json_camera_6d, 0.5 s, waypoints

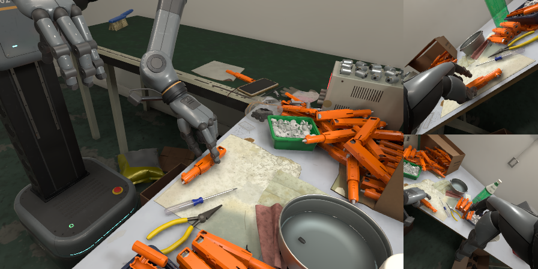R -204 -108 417, -2 82 57, 82 34 -46, 96, tips 17 -13 122, 29 106 124, 6 107 125, -18 107 121. L -4 40 661, 14 88 46, -82 -16 56, 7, tips 25 -49 120, 29 -101 125, 6 -44 75, -13 -40 67. Camera 1192, 2 -82 -57
{"right": {"position": [-0.204, -0.108, 0.417], "rotation": [0.578, -0.460, 0.675, 0.816, 0.345, -0.464], "gripper": 0.096, "thumb": [0.017, -0.013, 0.122], "index": [0.029, 0.106, 0.124], "middle": [0.006, 0.107, 0.125], "ring": [-0.018, 0.107, 0.121]}, "left": {"position": [-0.004, 0.040, 0.661], "rotation": [-0.559, 0.455, -0.693, -0.816, -0.156, 0.556], "gripper": 0.007, "thumb": [0.025, -0.049, 0.120], "index": [0.029, -0.101, 0.125], "middle": [0.006, -0.044, 0.075], "ring": [-0.013, -0.040, 0.067]}}

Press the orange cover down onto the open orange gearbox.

{"right": {"position": [-0.204, -0.108, 0.417], "rotation": [0.578, -0.460, 0.675, 0.816, 0.345, -0.464], "gripper": 0.096, "thumb": [0.017, -0.013, 0.122], "index": [0.029, 0.106, 0.124], "middle": [0.006, 0.107, 0.125], "ring": [-0.018, 0.107, 0.121]}, "left": {"position": [-0.004, 0.048, 0.667], "rotation": [-0.559, 0.455, -0.693, -0.816, -0.156, 0.557], "gripper": 0.006, "thumb": [0.024, -0.049, 0.120], "index": [0.029, -0.103, 0.125], "middle": [0.006, -0.044, 0.074], "ring": [-0.013, -0.040, 0.067]}}
